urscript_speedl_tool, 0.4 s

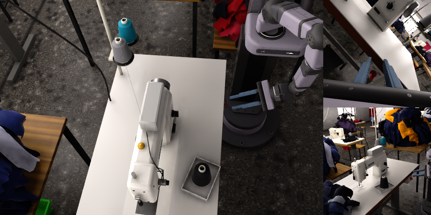R 231 1247 768, -94 34 0, -21 -57 80, 37. Camera 2012, -7 85 52, 100 8 0

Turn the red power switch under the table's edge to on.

speedl(in_tool([-0.197, -0.050, 0.004, -0.27, 0.29, -0.25]), a=5)
rq_move(182)
